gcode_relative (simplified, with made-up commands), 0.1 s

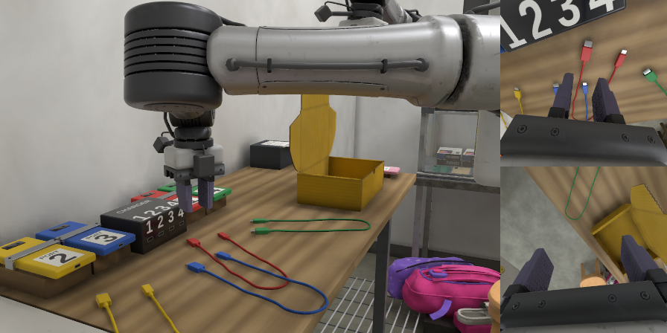R 329 -158 314, 11 20 -97, 88 -48 0, 94. L 536 135 88, 0 0 -100, -50 -87 0, 29. Base. Camera 83 812 330, 44 -87 -21, -89 -45 -1

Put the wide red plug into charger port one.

T2 G91 G1 X0.8 Y-1.1 Z-15.2 A0.0 B-0.1 C-0.1 S26.1
